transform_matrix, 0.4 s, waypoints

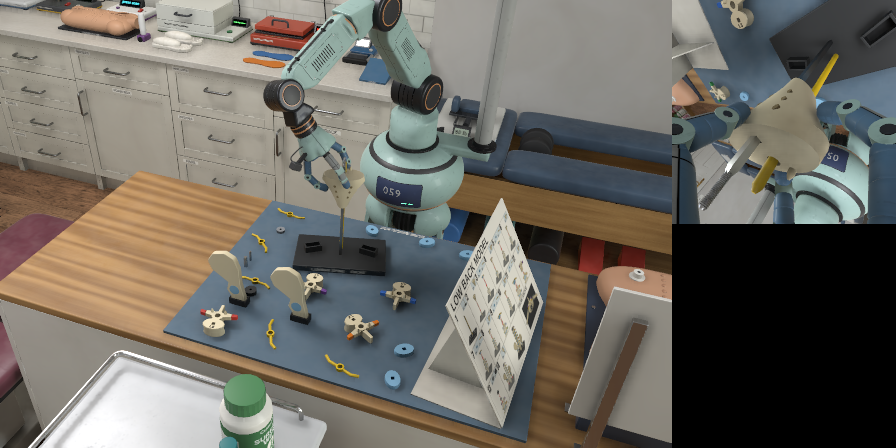R 476 -66 250, -16 50 -85, -70 -67 -26, 64, tips 0 -41 146, 35 20 146, -34 20 146. Base. Camera 1754 383 1054, -78 -27 -57, -35 93 3
matrix: 0.700 -0.696 -0.162 0.476 -0.549 -0.669 0.502 -0.066 -0.458 -0.262 -0.849 0.250; gripper: 0.064; thumb: 0.000 -0.041 0.146; index: 0.035 0.020 0.146; middle: -0.034 0.020 0.146
base: 0.000 0.000 0.000

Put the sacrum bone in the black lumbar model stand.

matrix: 0.701 -0.695 -0.160 0.478 -0.551 -0.669 0.499 -0.067 -0.454 -0.261 -0.852 0.159; gripper: 0.050; thumb: 0.000 -0.026 0.143; index: 0.018 0.009 0.140; middle: -0.017 0.008 0.141
